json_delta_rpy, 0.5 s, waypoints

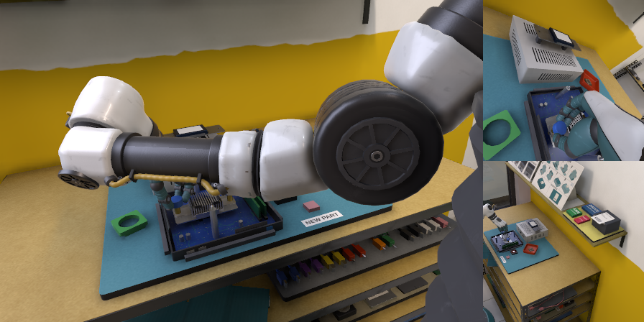R 499 -296 69, 0 0 -100, -19 -98 0, 17, tips 16 30 124, 23 63 125, 6 62 125, -10 43 56, -22 42 51. Base. Camera 234 118 356, 28 -86 -42, -96 -27 -7

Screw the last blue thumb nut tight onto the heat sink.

{"arm": {"position": {"x": -0.2, "y": -0.7, "z": -0.1}, "rotation": {"roll": -0.1, "pitch": 0.0, "yaw": -50.7}, "grip": 0.03, "thumb": {"thumb_x": 1.0, "thumb_y": 13.1, "thumb_z": -3.8}, "index": {"index_x": -1.1, "index_y": -6.5, "index_z": -1.9}, "middle": {"middle_x": 0.5, "middle_y": -6.8, "middle_z": -3.0}, "ring": {"ring_x": -0.2, "ring_y": 0.2, "ring_z": -0.3}, "little": {"little_x": 0.5, "little_y": -0.5, "little_z": 0.6}}, "base": {"forward": -0.1, "left": 0.0, "turn_left": 0.0}}
